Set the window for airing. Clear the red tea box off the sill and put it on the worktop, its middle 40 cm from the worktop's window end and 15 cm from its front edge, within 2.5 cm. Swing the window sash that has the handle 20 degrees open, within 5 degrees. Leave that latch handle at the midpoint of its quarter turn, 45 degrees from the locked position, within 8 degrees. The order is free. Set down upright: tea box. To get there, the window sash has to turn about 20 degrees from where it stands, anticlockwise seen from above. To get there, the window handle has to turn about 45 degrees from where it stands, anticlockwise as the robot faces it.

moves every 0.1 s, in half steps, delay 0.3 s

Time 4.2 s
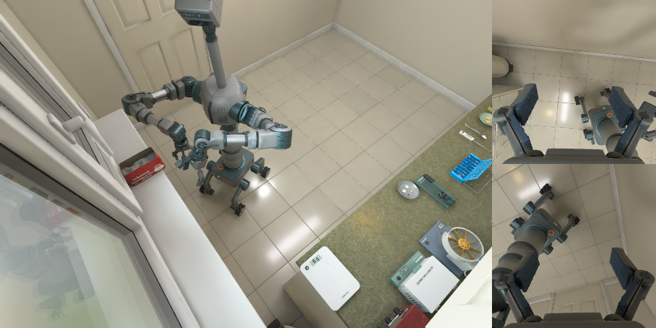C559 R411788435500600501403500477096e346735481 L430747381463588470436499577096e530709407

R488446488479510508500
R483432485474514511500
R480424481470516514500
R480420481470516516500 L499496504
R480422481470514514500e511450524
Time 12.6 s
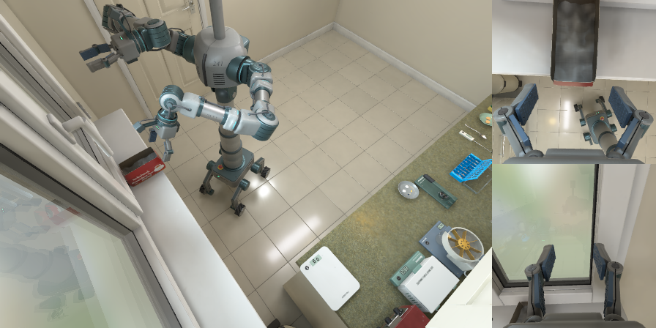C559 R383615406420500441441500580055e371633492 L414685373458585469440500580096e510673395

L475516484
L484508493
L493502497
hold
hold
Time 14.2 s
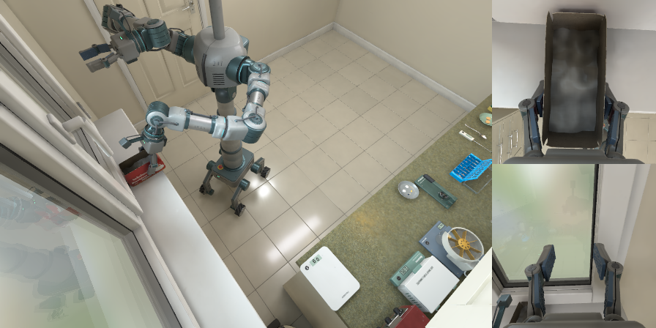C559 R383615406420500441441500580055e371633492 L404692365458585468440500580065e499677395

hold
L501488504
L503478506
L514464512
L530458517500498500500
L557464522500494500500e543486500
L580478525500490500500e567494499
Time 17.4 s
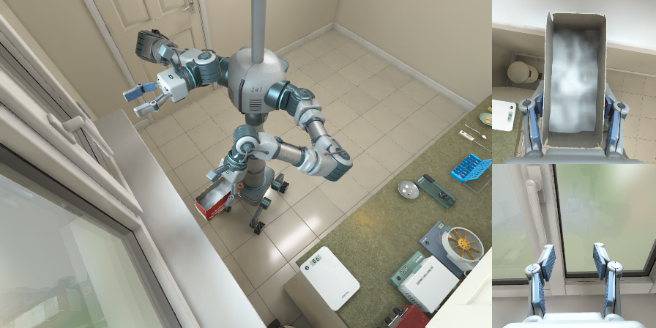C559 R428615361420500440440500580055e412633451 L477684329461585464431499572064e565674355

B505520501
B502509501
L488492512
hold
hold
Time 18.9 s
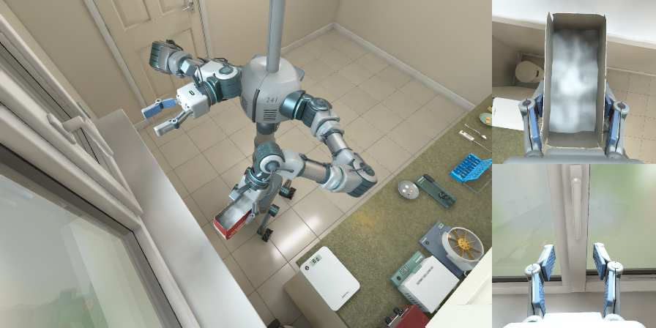C559 R441615348420500439439499580055e427633435 L490683317461585463431499572064e581674341

R439502464
R440504460
R447502465
R454500471
R462498478
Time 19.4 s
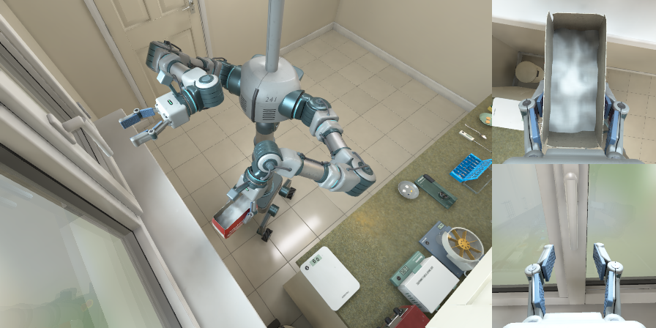C559 R427616340420500440440500580055e425634436 L489683317461585463431500572064e581674341

R468496481
R478496488
R485498495
hold
hold
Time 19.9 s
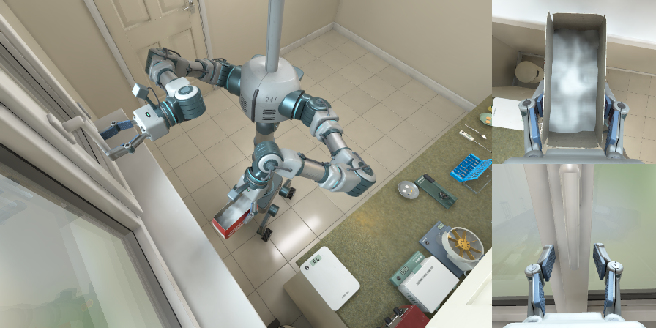C559 R416616331420500440440500580055e423638433 L490683317461585463431500572064e581674341

R501496506500500500460
R499496506500500498460
R499496504500500498460
R499498504500500500460
R501498504500500500474
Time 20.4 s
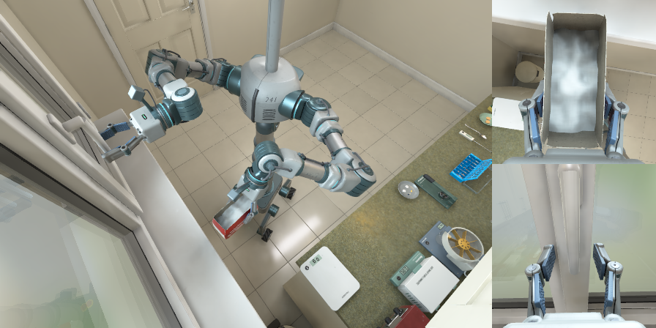C559 R415616331420500440440500580044e423639432 L490683317461585463431500572064e581674341

R499498506
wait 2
R496498511507500505500 L508500499500498500500
R491498518514500512500 L519508491500494500500
R482496525523502518500 L537518477500488500500
R474494535530502523500 L551526467500484500500
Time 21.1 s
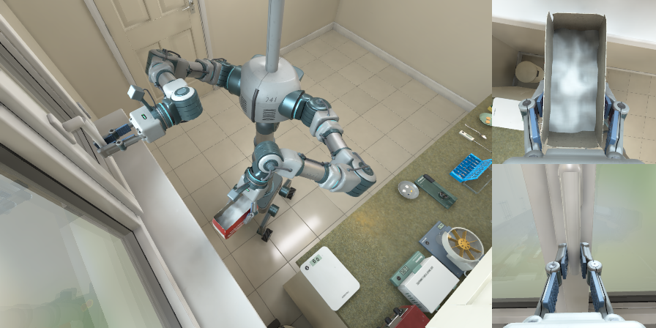C559 R415616331420500439439500580016e423639432 L490683317461585463431500572064e581674341

R467490544535504526500 L566532458498482500500
R462488551535506526500 L568534460498480498500
R457484558535506524500 L569534464498478498500
R456480560535504524500 L569536468498476498500e558522520
R456474560533506525500 L574536471498476498500
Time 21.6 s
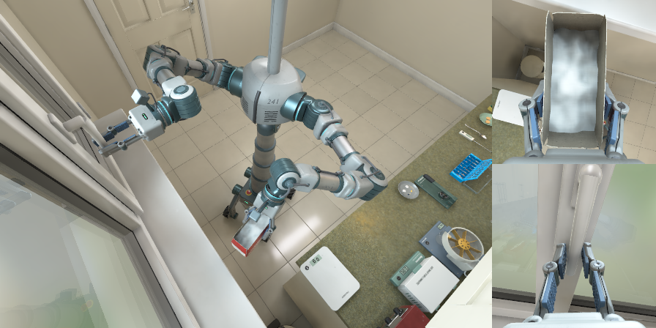C559 R415616332422500438440473576022e420637437 L505692305466585459422499562064e590679343

R457470558531506527500 L577536476498478498500
R459466556529506527500e513478514 L582542480500478498500
R461462554529506527500 L584542479500476498500
R464458549529506525500 L584542481498476498500
R465454547529504525500 L585544485498476498500
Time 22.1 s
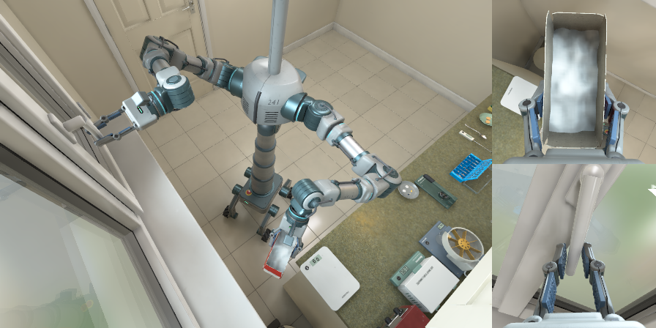C559 R410614338422501438449440562021e417634445 L526705293476585453410499545064e605685348

R469452544527504528500 L588546491500476500500
R473450541528504530500 L589546497500478500500
R476448537528504530500 L589546501498476500500
R479446532527504528500 L590548505498476498500
R481444530527502528500 L588548505500478498500
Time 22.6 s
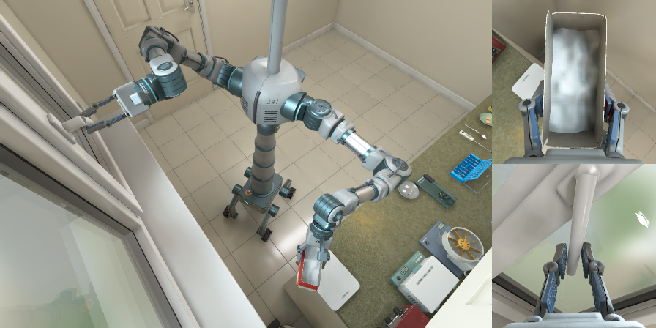C559 R406609344421503438465416542020e417629452 L550719286487585449403499524064e619690357

R484444525529502529500 L590550507500478500500
R488444522528502530500 L592550512500476500500
R491446518528502530500 L591552521500476500500
R493450516523500526500 L590550525500476498500
R494448513516500520500 L584546526500478498500
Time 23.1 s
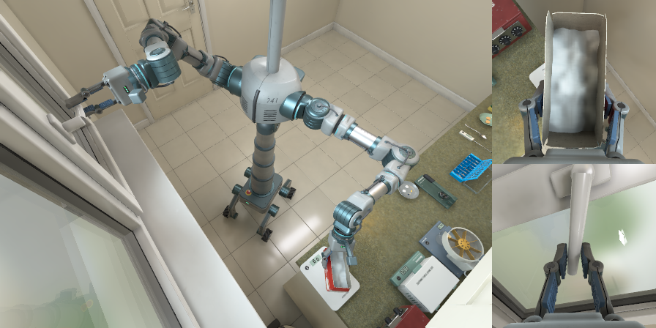C559 R403601347421503439484403516019e420626454 L574734286498585447400500502064e632692369

R496456511509500515500 L552528519500486500500
L518506509
L501496504
hold
R499478508 L505498507500498500500
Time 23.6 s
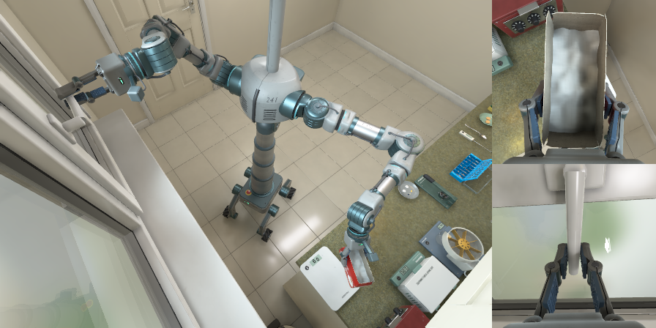C559 R402595348420503440497400499017e424624454 L593745290508585448401500485064e640690381

R507480515497496505500 L537518516500490500500
R517482526494490503500 L570540528498480500500e517500529
R534484543494484501500e479498542 L586548542498476500500e521500539
R551486560494480501500e473496555 L588546552498476500500
R557488571496476501500e470498562 L585544558500476500500
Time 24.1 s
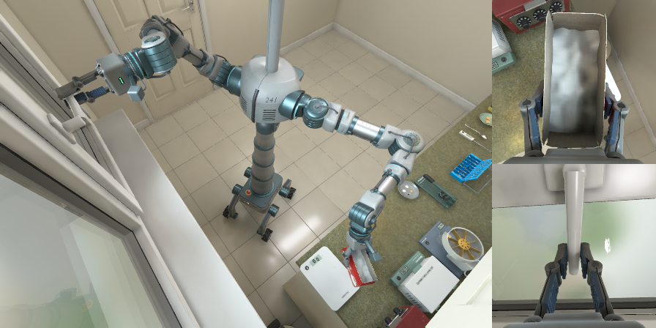C559 R402595349421502439497400501017e424623454 L598749291511585448402500480064e640689382

R553488574498476500500e472506560 L584546562500476500500
R547490569498478500500e471510556 L579544559500476500500
R540492564496480499500e472512551 L575544560500476500500
R529498550492484491500e478512538 L570542565500478500500
R520506535487488482500e481514522 L571542571500476500500
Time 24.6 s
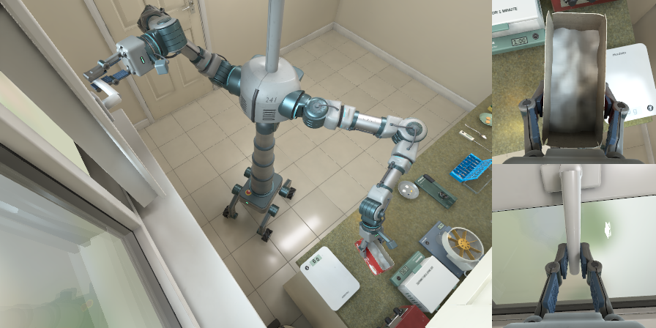C559 R414595363436501423495400503016e415624470 L621763304522585451409500458064e646687394

R513518514481494473500e484514503 L568542575500476498500
R508530499480500465500e486514490 L562540575500476498500
R504542487481500461500e489512484 L556536567500478500500
R504550479481500461500e489514482 L548530557502482500500
R508550476481500461500e489512482 L533520539502486500500
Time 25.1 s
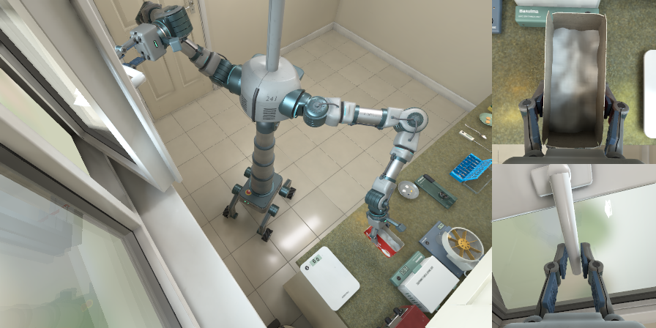C559 R420595374446498416484402513019e409627480 L639776322532584457421500439064e649685405

R512550476483498460500e490512479 L521512525
R516546475483498462500e492510479 L510504510500496500500
R520546472483496462500e492510477
R523544472483496462500e494510475
R527540469484496464500e496510474 L501500496502500500500
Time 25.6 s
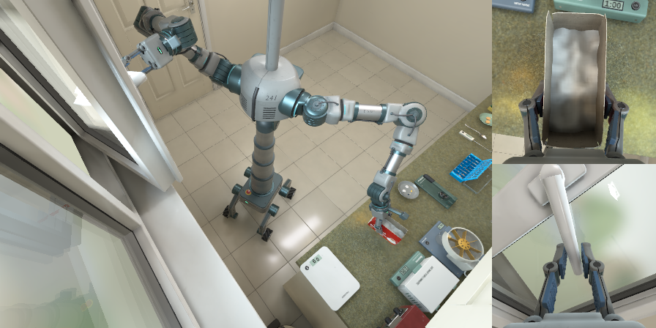C559 R422602373444497417456416532020e407629477 L649782334537585462429500430064e650684411

R527536471487496470500e496510476
R526530473492496475500e497508480
R522524476497494484500e496506487
Re497504492
hold
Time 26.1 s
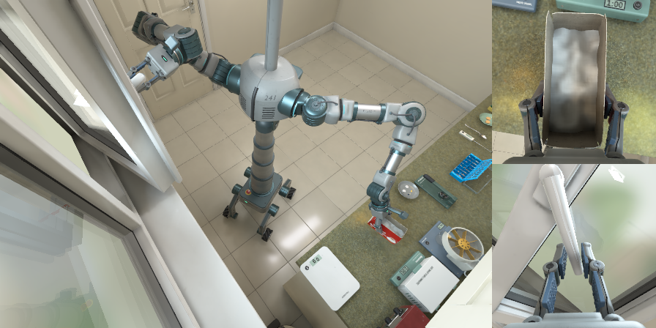C559 R425608371443497418437437545020e407631472 L649782335538585462429500429064e650684411

hold
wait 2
L507504493
L510506490
L512508490
hold
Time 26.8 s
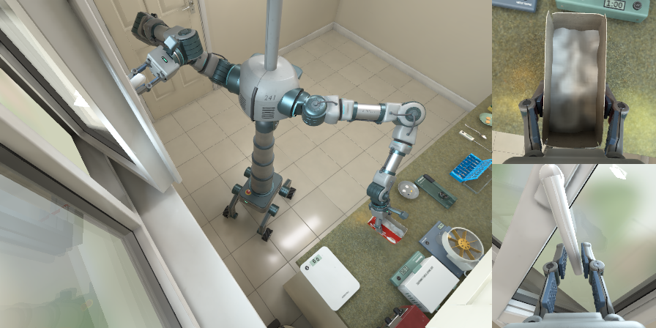C559 R425608370444498417435440546020e407631471 L649782334538585462429500429064e650684411

hold
R519518480501496494500 L505504495
R523520478498496490500 L505512495
R526522477495496485500 L505522495
R528522475495496483500 L505536495
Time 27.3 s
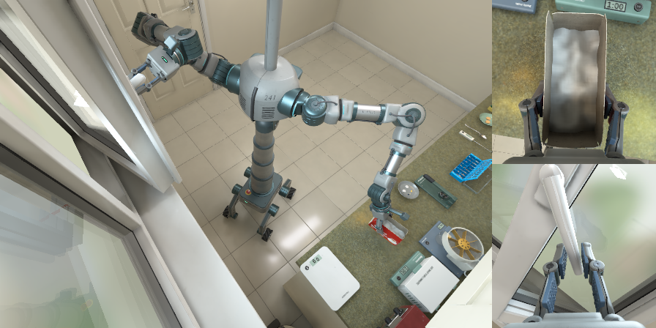C559 R425608370444498417435440546020e407631471 L650783334538585462429500429064e650685410

R528522475495496483500 L505546495
R526518477498496486500 L505550495
L506546497
L506536497
R524514484 L506528497
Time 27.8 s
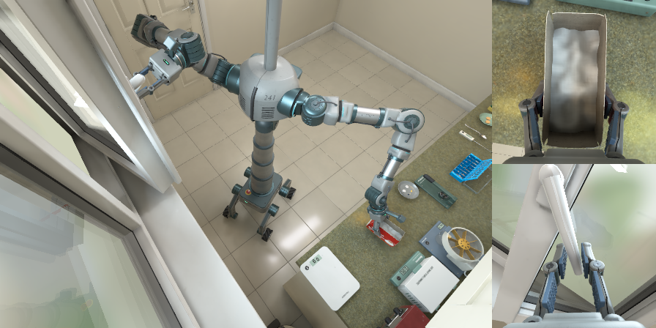C559 R426610369443498418430449550021e407631469 L650791333538584462429500429064e649687405

L506518497
L508512497
hold
hold
R516516489510494508540 L508510497502500500531
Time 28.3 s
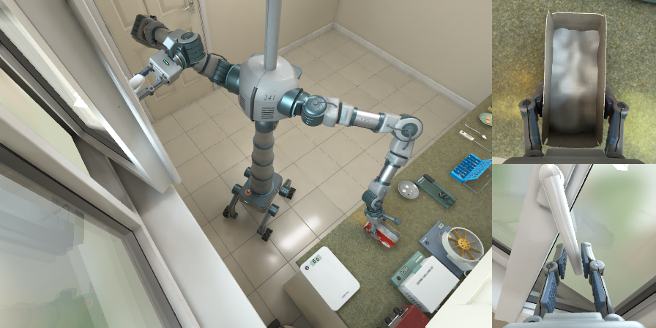C559 R426610369443499418429450550021e407631468 L650798333538584462430500429064e648690400

R508508497518494521540
R498498502523496526540
R490484512519500527536e497496531 L502500500
R494488525511500516500 L495488507
R507494537 L490476514
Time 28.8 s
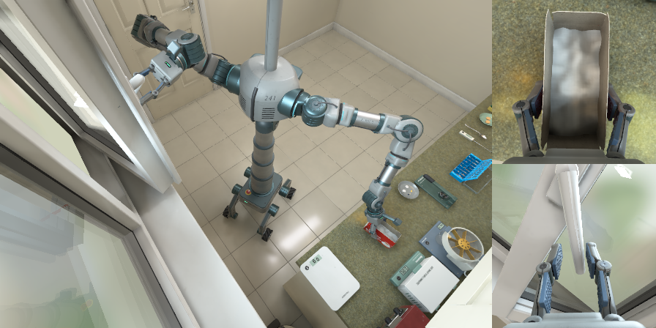C559 R427611368446499416434439543042e406632470 L651799333538585463430500429081e648691399

R517498552 L485460519498500500500
R527498564 L477448522
R534498569 L478438524
R538498564 L480432524
R533498549 L481430520
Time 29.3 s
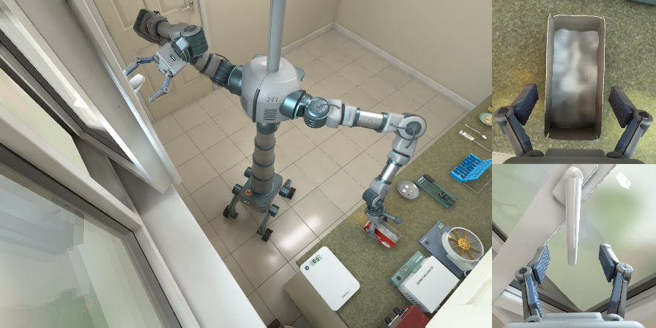C559 R431610377446500416441430539070e406631479 L648793335538585462429500429096e649688406

R522498533502500500500 L484436515e503480540
R509500515 L490452512
L493466507
L495482505
hold
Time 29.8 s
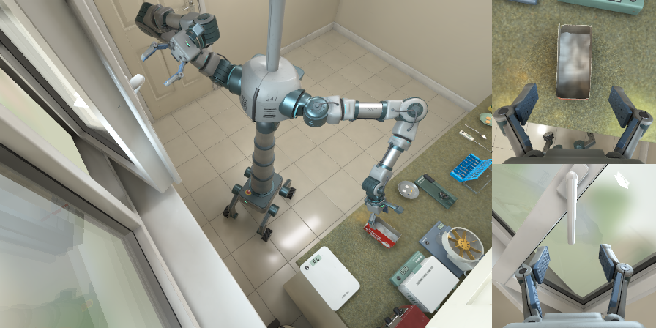C559 R438610388446500416441429538070e407629483 L644777339538585462429500429096e650682415

hold
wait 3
L497494505
L495492507
L495492509
L495494507
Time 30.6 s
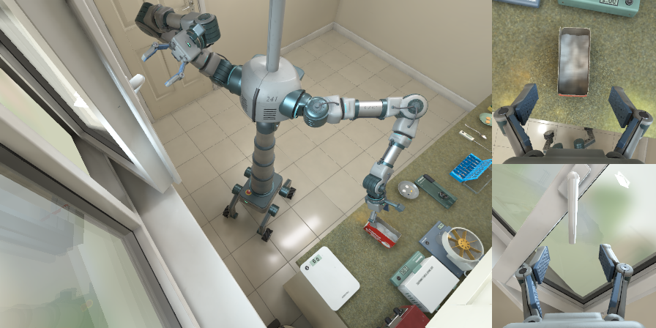C559 R438610388446500416440429538070e407629483 L643775340538585462429500429096e650680418

hold
hold
hold
hold
hold
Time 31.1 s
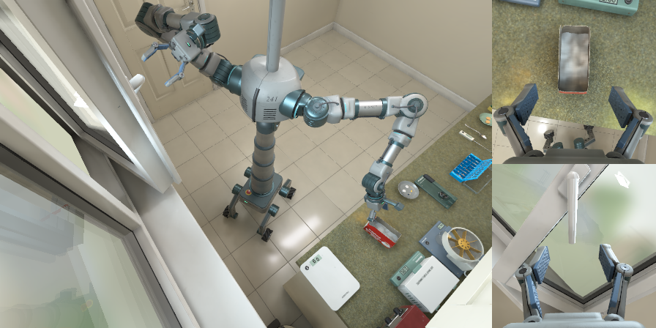C559 R438610388446500416440429538070e407629483 L642774341538585462429500429096e650680419

hold
hold
hold
hold
hold
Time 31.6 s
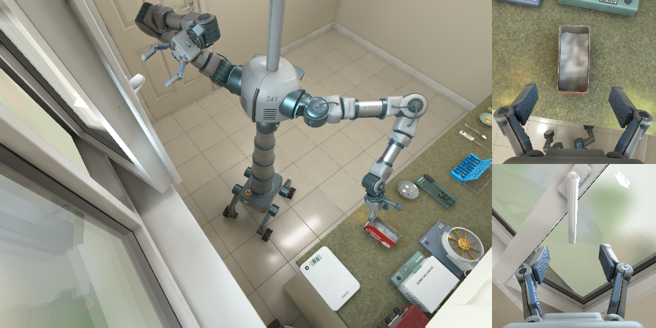C559 R438610388446500416440429538070e407629483 L642774341538585462429500429096e650680419

hold
hold
hold
hold
hold
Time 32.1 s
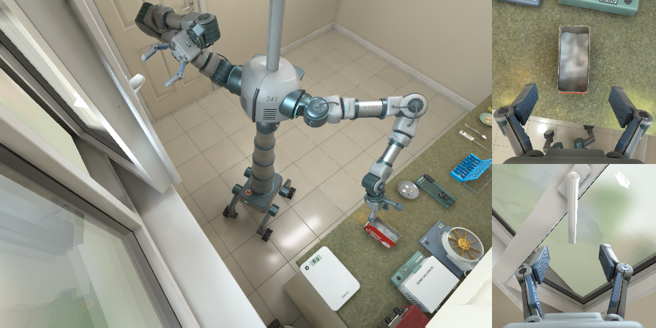C559 R438610388446500416440429538070e407629483 L642774341538585462429500429096e650680419

done
